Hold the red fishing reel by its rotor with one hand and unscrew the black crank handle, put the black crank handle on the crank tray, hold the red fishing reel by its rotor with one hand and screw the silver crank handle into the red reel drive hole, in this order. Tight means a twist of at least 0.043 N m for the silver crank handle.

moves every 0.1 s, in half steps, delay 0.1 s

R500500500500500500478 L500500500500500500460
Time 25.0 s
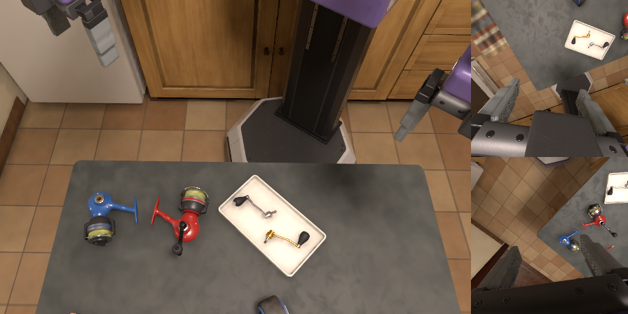C561 R444601354500600500580500439094e474539432 L559596303500600500420500561094e563531386

R504504498499504498500 L495504498499502503460
R509512495496512493500 L485512497496504505460
R517520493495522487500 L470522495493506508486
R522528491492530481500 L459530495492510511500e513494502
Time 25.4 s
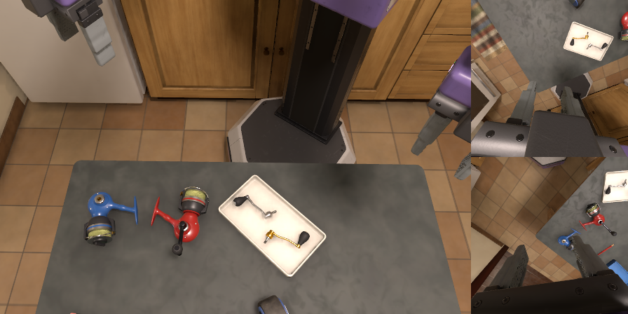C561 R444602353501600499578499437072e473539432 L558596302499600499421499561042e563531386

R524534490491534478500 L450534495490512515500e518492500
R525536487490536476500 L447536494491512516500
R527536486490538476500 L449536493489512517500
R527534486490538476500 L447536494489512517500
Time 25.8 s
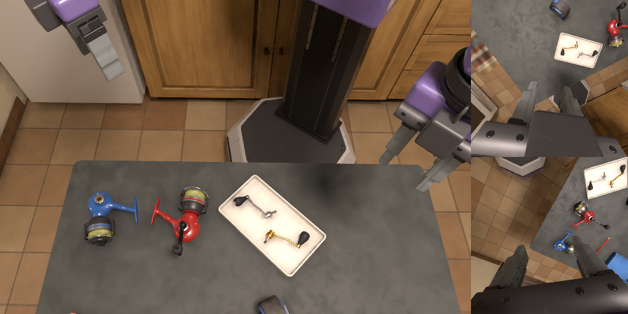C561 R449608351515599491561484422072e472540433 L549603301489599494426496567040e565530386

R527534486490538476500 L449536493489512517500
R525534487490538476500 L447536494491512516500
R525534487490538476500 L449536493491512516500
R524534485490538476500 L449536493488512515500
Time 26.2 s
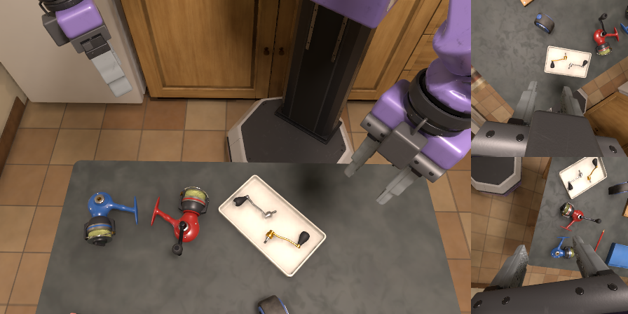C561 R454615348525595480537471412072e470540434 L539610300478597489432493573040e565530385

R524534485491536475500 L449536493488512515500
R524534485490536476500 L447536494489512517500e497504486
R524534485490538476500 L447536494489512517500e500504482
R524534485490538476500 L447536494489512517500
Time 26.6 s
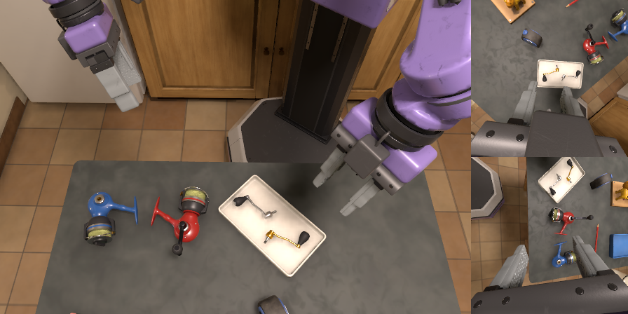C561 R457620346533589469514463408072e467540436 L531616299469594485438492578040e565530383

R524534485490538476500 L449534493489512517500
R524534485490536476500 L450534495491512516500
R521534484490538476500 L449536493490512515500
R521532484490538476500 L449536493488512515500
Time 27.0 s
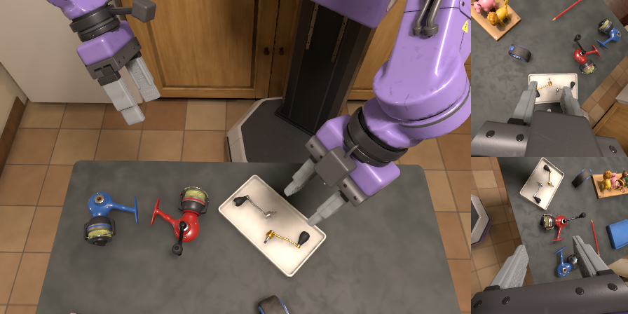C561 R462626343536582455487457411072e464540437 L522622298459589482445491583040e566531378

R519532485490538476500 L447536494489512517500
R522532486490536476500 L448534496489512517500
R520534487491538478500 L448534496489512517500
R521534484490538476500 L448534496489512517500
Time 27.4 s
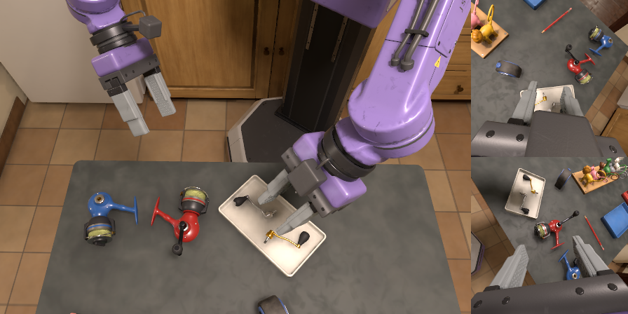C561 R465633340536573442460456420072e458543439 L512629297449583480452492587040e568533370

R519534485490538476500 L448536496491512516500e523526440
R519534485490536476500 L449534493491512516500e524530438
R519534485490536476500 L447534494489512517500e529536435
R520534487491536475500 L450536495489512517500e537544428
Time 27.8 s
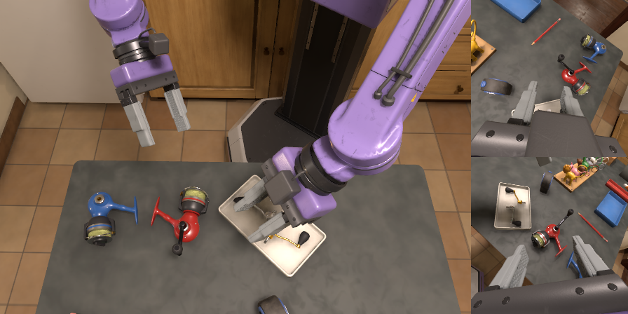C561 R470640337530563428434459437072e447552442 L502636296438576479461493592040e572537360

R519534488491538475500 L450538495488512515500e541554424
R514532488490538476500 L452540494490512515500e543564423
R510534488490540476500 L452542496490512515500e537570428
R509534486488540477500 L454542495491510516500e529574435
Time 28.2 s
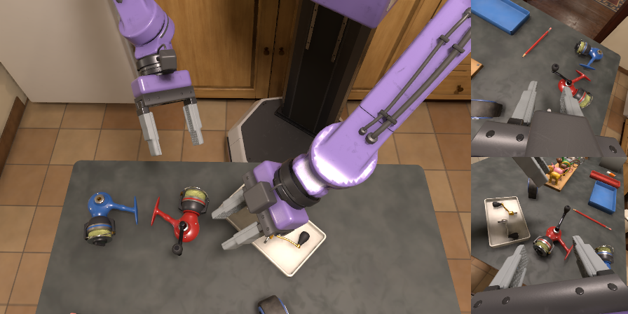C561 R473645335522556420418467454072e431577448 L494642296431569479467495594040e578546347

R513536486488538477500 L454542495491510516500e521576441
R515540485488538477500 L456544494491510516500e510576450
R516544487488538477500 L460540494491510514500e498568462
R516546487489538474500 L468532494492508511500e490552476
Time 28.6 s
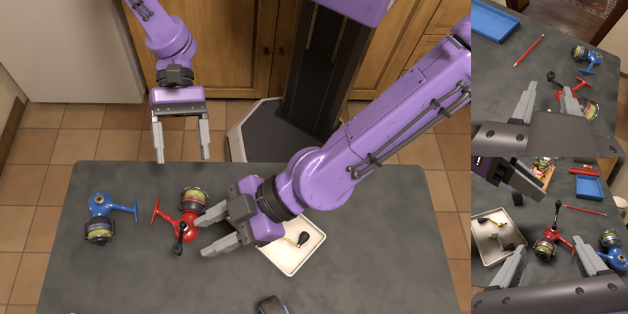C561 R475653332508548412404479480072e428601449 L484651295422560481475498597040e581559336

R517548489489538474500 L478520496493506508500e491532487
R519548490488538477500 Le493516495
R518544491489534479500
R514536493491528482500
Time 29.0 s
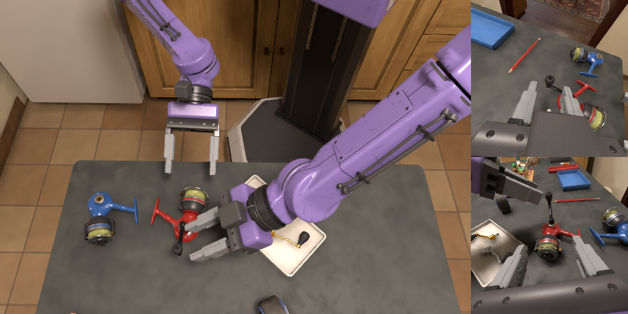C561 R478662330493542409400493505072e433617446 L481655295419556482478500598040e580566333

R511524494493518488500
R505512497497510495500
hold
hold
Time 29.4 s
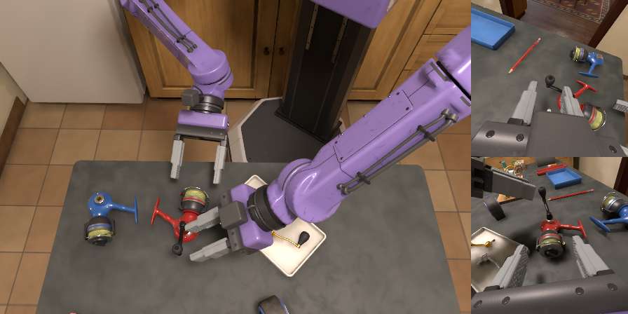C561 R479666329486539409401500515072e437625444 L481655295419556481478500598040e579567333

L500500500
R500508491 L493506499
R498516483 L483512498
R497526472 L472518494
R496528463 L468520492
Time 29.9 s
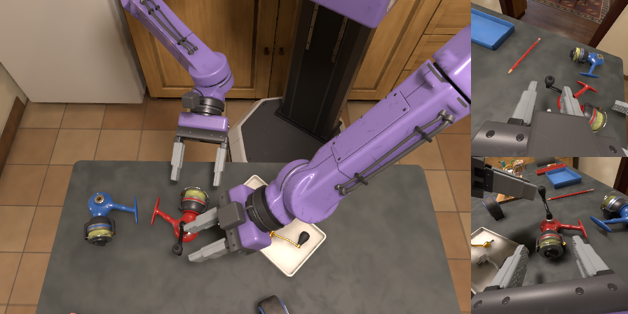C561 R479667328486539409401500516072e438625442 L480656295419556481478500598040e578568333

R496530462 L473520492503500501500
R496528462 L481514494
R497522468 L487506498
R498512474 L496502500
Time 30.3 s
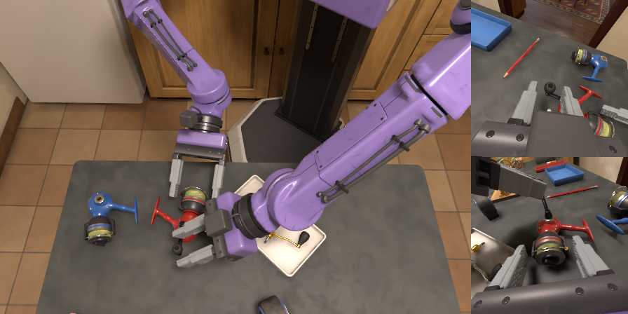C561 R478672321486539409401500516072e441628438 L475659293419556482478499598040e574572333

R500506487
hold
R500500500
hold
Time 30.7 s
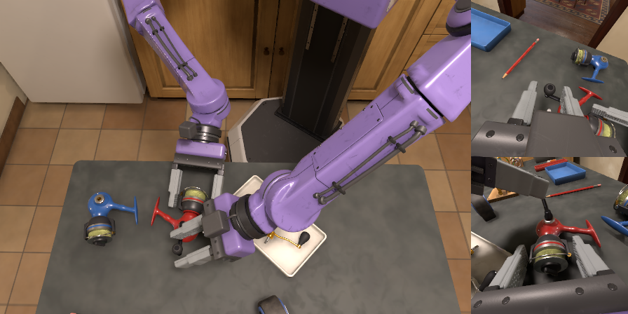C561 R478674318486539409401500516072e443628436 L474660293419556482478499598040e573572333

R500498500500502500460 L500500500500500500490
R500500500500502500460
R500500500500500500460
R500500500500500500490
R500500500500500500490
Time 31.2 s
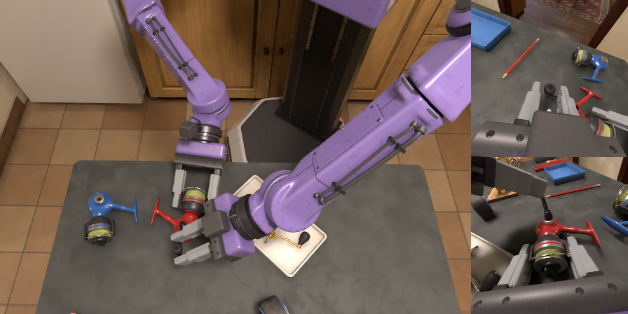C561 R478674318485539409401500516056e443628436 L474660293419556482478499598030e573572333

R500500500500500500490
hold
L500498500498500501470
hold
L500500500500500500500
hold
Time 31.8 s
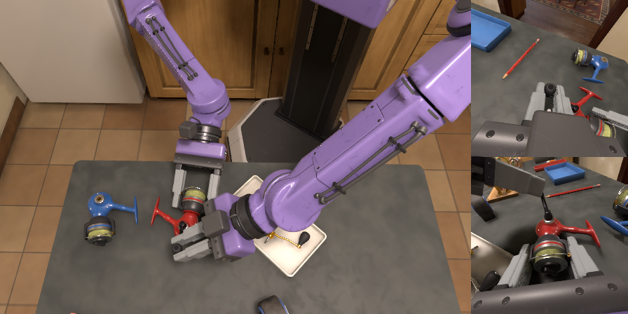C561 R478674318485539409401500516056e443628436 L474659293419556482478500598017e573572333

hold
hold
L514500501
L531500506500502500500
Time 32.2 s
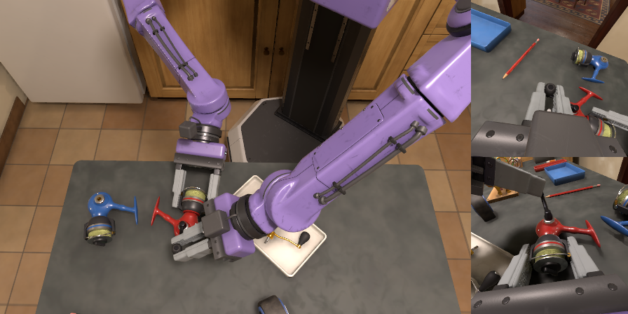C561 R478674318485539409401500516056e443628436 L474660293419556482478499598017e573572333

L550500517500510500500
L560500532499516498500
L557500549499524498500
L544500562500530500500
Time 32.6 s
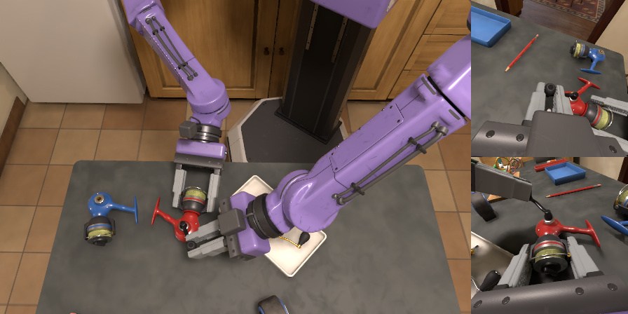C561 R478674318485539409401500516056e443628436 L481659295418556486482500598017e579570332

L527500572500536500500e503474510
L509500577500538500500
L488500576499538498500
L470500572500538500500
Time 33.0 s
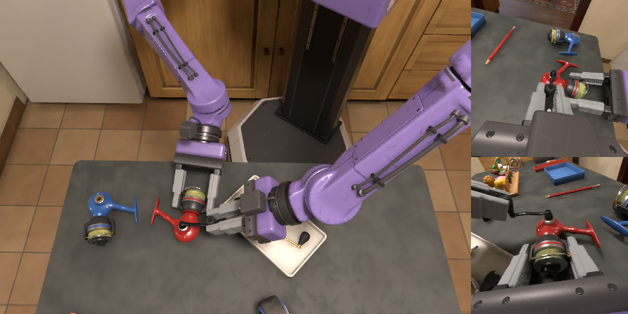C561 R478674318485539409401500516056e443628436 L488659307417555502502500600017e582566333

L454500563500532500500
L440500550500526500500
L430500530500516500500
L426500514e438518515
